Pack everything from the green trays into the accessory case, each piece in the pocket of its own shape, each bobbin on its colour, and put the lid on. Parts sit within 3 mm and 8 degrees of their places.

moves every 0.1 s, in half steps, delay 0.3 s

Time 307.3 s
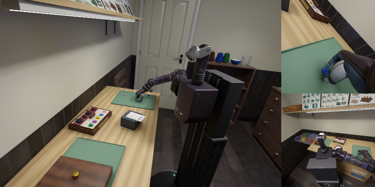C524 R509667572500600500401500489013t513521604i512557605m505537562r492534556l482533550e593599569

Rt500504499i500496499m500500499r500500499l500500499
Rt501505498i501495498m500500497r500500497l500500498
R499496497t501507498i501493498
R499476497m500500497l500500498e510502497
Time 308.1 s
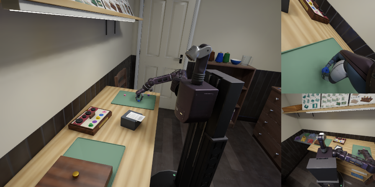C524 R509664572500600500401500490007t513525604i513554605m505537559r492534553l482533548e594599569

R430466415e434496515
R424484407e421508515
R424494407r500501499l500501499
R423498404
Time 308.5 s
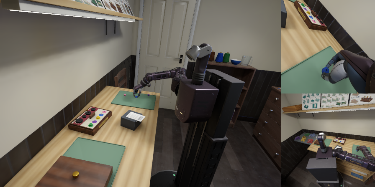C524 R501652562500600500401500489007t513525604i513554605m505537556r492533551l482533546e591595570

R423500404
R423500404499500502500
R424500407
R424498407
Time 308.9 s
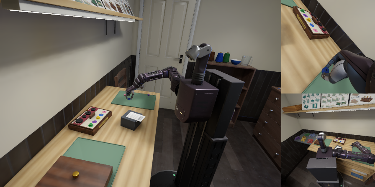C524 R486651544500600500401500489007t513525604i513554605m505537556r492534550l482534545e573596573

R425498405
R425498405
R425500405
R424500407
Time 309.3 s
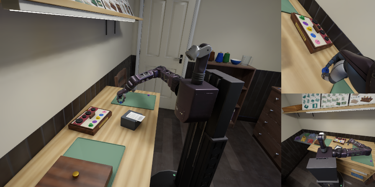C524 R471651526500600500401500489007t513525604i513554605m505537556r492534550l482534545e550595570

R426500407e402496433
R430500409e410494429
R434502414
R450508435
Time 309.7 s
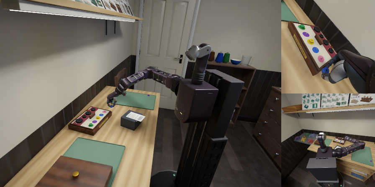C524 R456651508500600500401500489007t513525604i513554605m505537556r492534550l482534545e528596560

R466508457
R486508480
R496506494
R502504501
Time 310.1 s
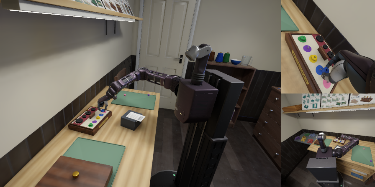C524 R443652493500600500401500490007t513525604i513554605m505537556r492534550l482534545e512595546

hold
R503502499
hold
hold
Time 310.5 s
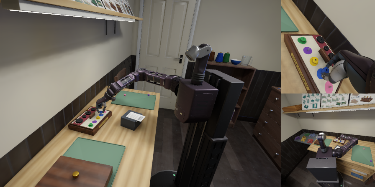C524 R442654492500600500401500489007t513525604i513554605m505537556r492534550l482534545e510596544

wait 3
R503498499
R504498499
hold
R504498499
hold
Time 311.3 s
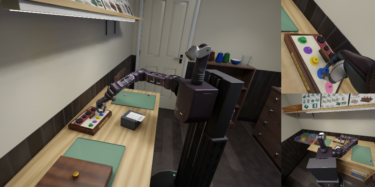C524 R442654492500600500401500489007t513525604i513554605m505537556r492534550l482534545e510596544

R503498499
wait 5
R503502499
R503508497500502500500
R503508497
R503506499t502506499r500501499
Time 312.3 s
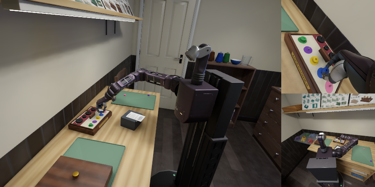C524 R442654492500600500401500489007t513525604i513554605m505537556r492534550l482534545e511596544

R503506499
R503508499
R503508499
R503508499
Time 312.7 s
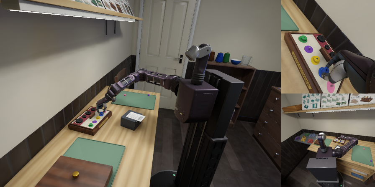C524 R443655492500600500400500490007t513525604i513554605m505537556r492535549l482534545e510597544

R503506499
R501504498
hold
hold
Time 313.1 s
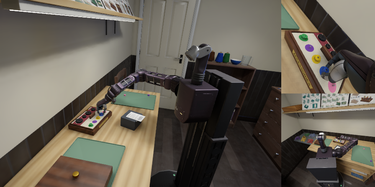C524 R443657492500600500400500490007t514525604i513554605m505537556r492535549l482534545e510598544

hold
Rt500503499i501497499
Rt500501500i500499500
Rt500498500i500502500
Rt500496500i500504500
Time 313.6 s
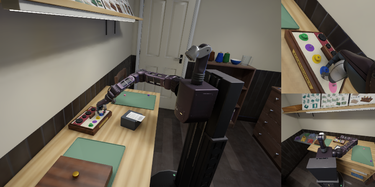C524 R443658492500600500400500490007t514525604i513554605m505537556r492535549l482534545e510598544

hold
Rt500497500i500502500m500500501r500500501
Rm500500503l500500501
Rt499499500m500500505r500500502l500500502
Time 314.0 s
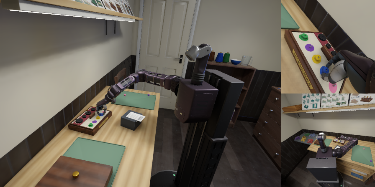C524 R443658492500600500400500490012t514523604i513557605m505537556r492535549l482534545e510598544

R505488504t499499500i499501500l501499504
R508470515m500499503r500500502
R516462541500502500500t500497500i500503500m500500502
R525470576500506500500i500502500r500500502l500500501
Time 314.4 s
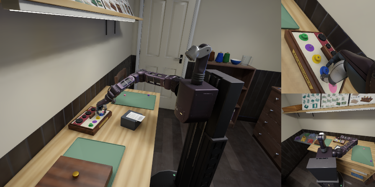C524 R443658492500600500400500490014t513521604i513558605m505537559r492535551l482534546e510598544

R532482604500508500500t500498500l500500501
R536492618500508500500r500500502e574492567
R538496618500508500500e579494560
R537500616500508500500e578498552
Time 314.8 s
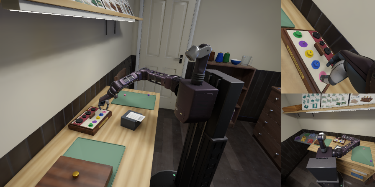C524 R446652503500600500400500493018t513518604i513561605m505536562r492535553l482533549e515596550

R537500616500508500500r500499501
R536500618501508498500
R536498618501508498500
R536498618500508500500
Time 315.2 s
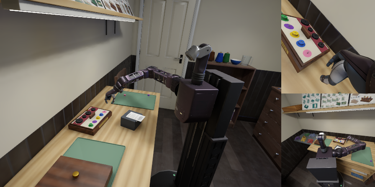C524 R453652526499600500400499498018t513518604i513561605m505537562r492535554l482533550e531595562

R535500615500508500500
R536500618502508501500
R534500617502508501500
R536498618500508500500e544504508
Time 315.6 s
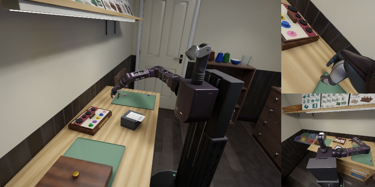C524 R460651550500600499400500504018t513518604i513561605m505537562r492534555l482533550e545595569

R536500618501508498500e534506505
R536500618501508498500e523508501
R533504615502508501500
R533512608502508501500
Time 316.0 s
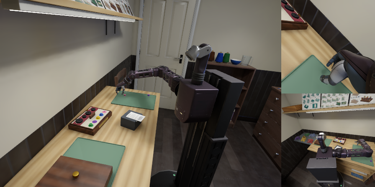C524 R467652573500600499400500509018t513518604i513561605m505537562r492534555l482533550e555595571

R526522585502508501500
R516530552
R506530521
R501520504
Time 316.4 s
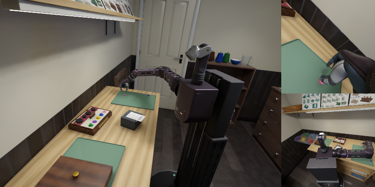C524 R474653596500600499401500514018t513518604i513561605m505537562r492534555l482533550e559597572

R501508498
R501502496
R501502496
hold
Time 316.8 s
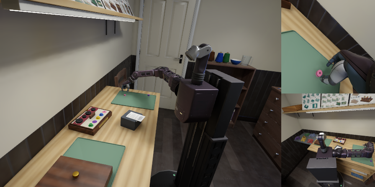C524 R475658601500600500401500516018t513518604i513561605m505537562r492534555l482533550e557597572

hold
hold
hold
hold
R500498494
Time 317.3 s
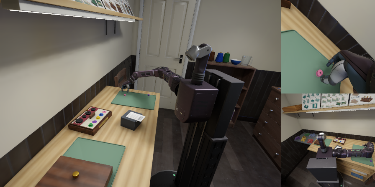C524 R475659601500600500401500516018t513518604i513561605m505537562r492534555l482533550e557597572

hold
R499498496
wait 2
R501516498
R501534498t500501500i500499500
R499542497t500505499i500495499m500500499
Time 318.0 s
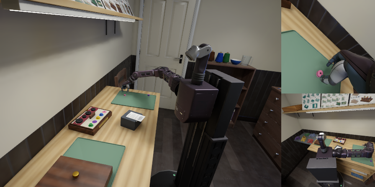C524 R475659600500600500401500516018t513518604i513561605m505537562r492534555l482533550e557597572

R499536496t500503500i500497500m500500501
R501522496t500504500i500496500m500500499
Rt500498500i500501500m500500501
Rt500504499i501496499m500500499
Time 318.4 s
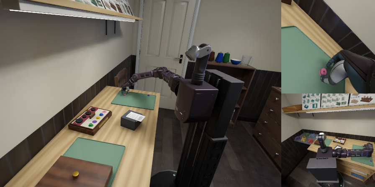C524 R475665601500600500401500516015t513520604i513558605m505537562r492534555l482533550e554597571

Rt500504500i500496500m500500501
Rt500503501i500497501
Rt499502501i499498501
Rt500501500i500499500
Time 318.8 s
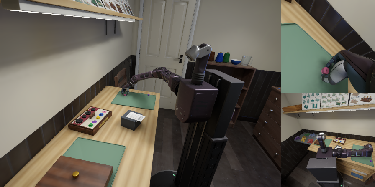C524 R475667600500600500401500516011t513522604i513556605m505536562r492534555l482533550e553598571

Rt500504498i501496498m500500498r500500499l500500499
Ri501496498m500500497r500500497l500500498
R501494496t501507498i501493498
R500476494i500494499m500500497l500500498
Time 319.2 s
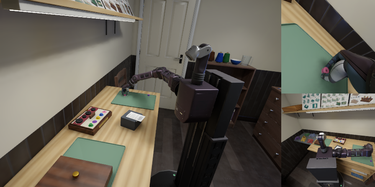C524 R475667600500600500401500516009t513524605i513554606m506536562r492534555l482533550e553598571

R498454489m500500497r500500498l500500498
R491436465t500506499r500500498
R483434437m500500498l500501498
R475448411
